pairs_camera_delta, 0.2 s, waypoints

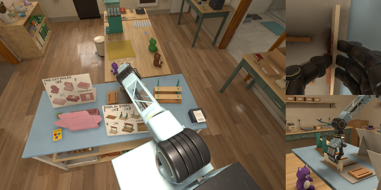R -153 -97 1488, -1 53 85, -17 -84 52, 1, tips 0 -13 175, 30 12 178, 0 12 178, -30 11 178. Camera 1215, 0 -59 -81

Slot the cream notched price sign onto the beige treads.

position x=+0 y=+0 z=+0 grip=-1 thumb thumb_x=+0 thumb_y=+20 thumb_z=-11 index index_x=+0 index_y=-12 index_z=-5 middle middle_x=+0 middle_y=-10 middle_z=-4 ring ring_x=+0 ring_y=-12 ring_z=-5
